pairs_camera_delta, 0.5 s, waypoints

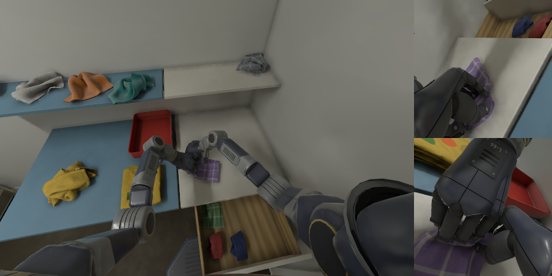R -69 112 843, -1 61 79, -96 -23 17, 14, tips 16 33 123, 22 63 126, 5 63 125, -14 65 122, -29 67 111. L -95 167 801, 11 49 87, -95 -20 23, 13, tips 13 -36 123, 21 -61 126, 4 -67 127, -13 -64 122, -29 -66 111. Base. Head -10 52. Camera 1519, 0 -61 -79

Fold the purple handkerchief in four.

R: position x=-3 y=-2 z=+0 grip=+24 thumb thumb_x=+0 thumb_y=-13 thumb_z=+1 index index_x=-1 index_y=+11 index_z=-1 middle middle_x=-1 middle_y=+11 middle_z=-1 ring ring_x=+1 ring_y=+9 ring_z=-1 little little_x=+2 little_y=+9 little_z=-1 | L: position x=-2 y=-1 z=-1 grip=+25 thumb thumb_x=+2 thumb_y=+16 thumb_z=+1 index index_x=+0 index_y=-11 index_z=+0 middle middle_x=+1 middle_y=-7 middle_z=-2 ring ring_x=+1 ring_y=-9 ring_z=-1 little little_x=+1 little_y=-9 little_z=-1 | base forward=+0 left=+0 turn_left=+0.0
